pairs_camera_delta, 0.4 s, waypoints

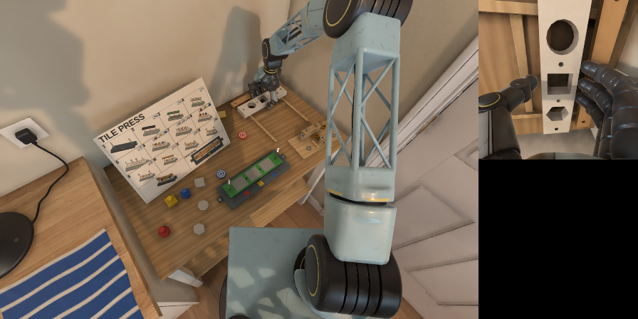R 116 -291 1120, -7 43 90, -59 -74 32, 65, tips 0 -46 176, 30 43 178, 0 43 178, -30 43 178. Base. Head 1 59. Camera 1646, 0 -52 -85

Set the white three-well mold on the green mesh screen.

position x=+0 y=+2 z=+2 grip=-4 thumb thumb_x=+0 thumb_y=+3 thumb_z=+0 index index_x=+0 index_y=-3 index_z=+0 middle middle_x=+0 middle_y=-3 middle_z=+0 ring ring_x=+0 ring_y=-3 ring_z=+0
